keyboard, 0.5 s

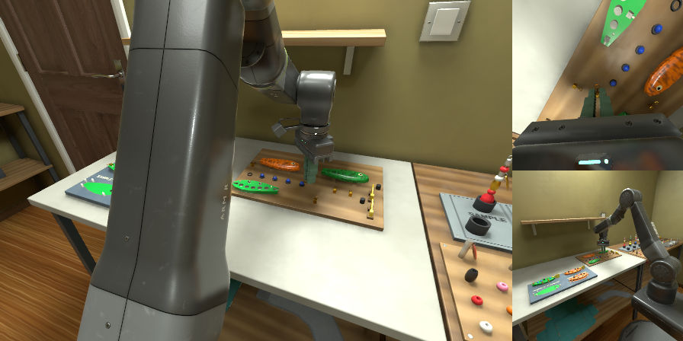R 128 361 542, 0 100 1, -29 -1 96, 7. Base. Camera 421, -2 53 85, 100 3 0

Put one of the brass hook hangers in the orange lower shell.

> a143 r8 s22 q20 x7
